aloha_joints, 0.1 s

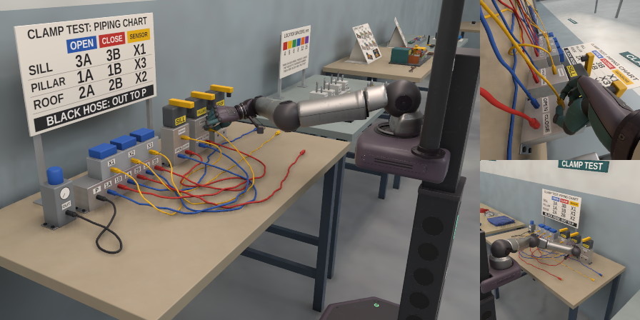R joints -20 103 -85 67 -3 -98 37, 758 26 92, 74 31 -60, 2 88 47, 3, tips 17 35 106, 19 59 108, 6 45 62, -10 43 56, -22 42 51. Torso joints 743. Base. Camera -214 1517 671, 45 -82 -37, -87 -49 2
[-0.344, 1.796, -1.488, 1.165, -0.046, -1.717, 0.652, 0.03, 0.017, 0.035, 0.106, 0.019, 0.059, 0.108, 0.006, 0.045, 0.062, -0.010, 0.043, 0.056, -0.022, 0.042, 0.051, 0.743, 0.000, 0.000, 0.000]

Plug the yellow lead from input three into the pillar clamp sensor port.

[-0.339, 1.793, -1.490, 1.150, -0.048, -1.702, 0.655, 0.00, 0.018, 0.043, 0.102, 0.020, 0.051, 0.103, 0.006, 0.045, 0.062, -0.010, 0.044, 0.055, -0.022, 0.042, 0.051, 0.743, 0.000, 0.000, 0.000]
